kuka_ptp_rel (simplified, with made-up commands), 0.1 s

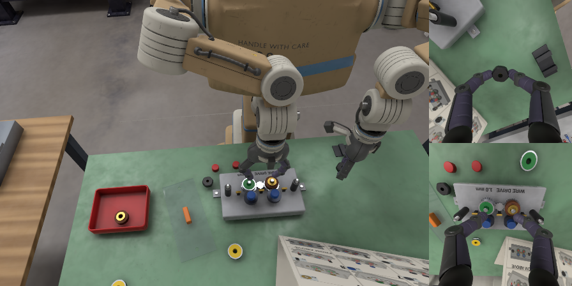R joints 115 -1 -109 92 -70 22 88, 368 -59 96, 0 0 -100, -9 100 0, 47, tips 0 -32 146, 0 32 146. L joints 115 18 -109 114 -70 15 157, 341 153 88, 0 0 -100, -88 48 0, 25, tips 0 21 146, 0 -21 147. Torso joints 483. Base. Camera 702 -147 731, -56 -5 -82, -3 100 -5

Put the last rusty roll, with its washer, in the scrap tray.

R: PTP_REL {A1 -0.41, A2 -1.64, A3 -0.48, A4 -1.53, A5 0.43, A6 0.17, A7 -2.14}
R: GRIP(47.3)
L: GRIP(10.2)
